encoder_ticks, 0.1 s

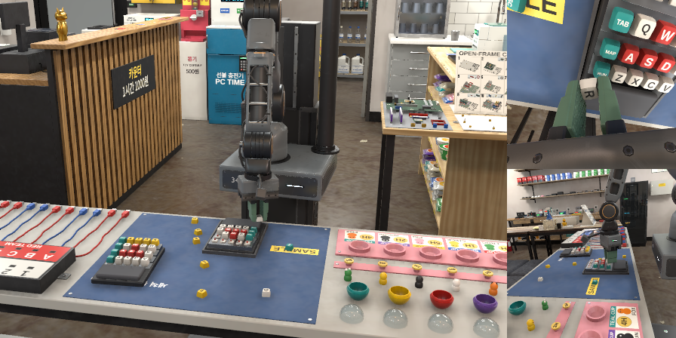R joints -12 25 138 1 17 -19, 351 62 64, 0 0 -100, 50 -86 0, 17. Torso joints 462. Base. Camera 1699 434 651, -91 -26 -31, -28 96 0
1914,2331,3619,2059,2241,1827,17,462,0,0,2048

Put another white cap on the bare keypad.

2004,2359,3560,2051,2268,1431,13,462,0,0,2048
